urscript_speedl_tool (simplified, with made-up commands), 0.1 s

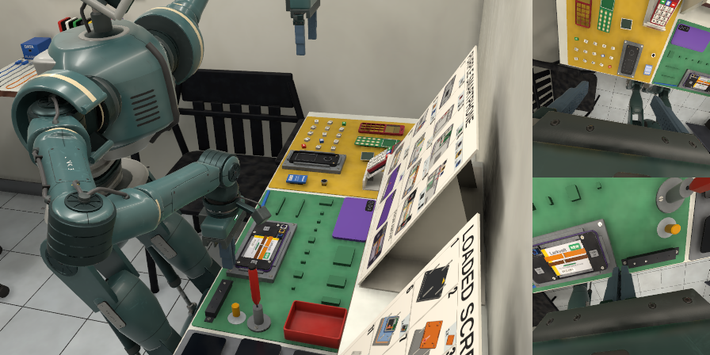R -120 707 878, -1 100 0, -29 0 -96, 3. L 70 439 1368, 0 100 0, -29 0 -96, 110. Base. Camera 759, -3 51 86, 100 7 0

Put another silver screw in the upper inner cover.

right: speedl(in_tool([0.009, -0.239, -0.002, 0.05, -0.07, -0.01]), a=5)
right: rq_move(255)
left: speedl(in_tool([0.000, 0.000, 0.000, 0.00, 0.00, 0.00]), a=5)
left: rq_move(0)
set_base([0.000, 0.000, 0.00])
